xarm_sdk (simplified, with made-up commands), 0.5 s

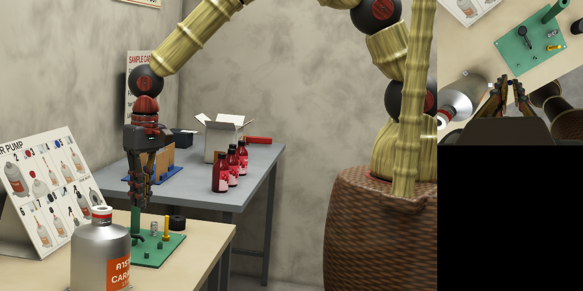R 528 374 913, 0 0 -100, -12 -99 0, 12. Camera -393 1386 1297, 56 -81 -18, -81 -58 6
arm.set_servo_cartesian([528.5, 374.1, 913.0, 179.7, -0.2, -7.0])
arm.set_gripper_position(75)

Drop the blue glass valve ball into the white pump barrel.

arm.set_servo_cartesian([497.5, 476.4, 964.6, 180.0, 0.0, -7.0])
arm.set_gripper_position(51)
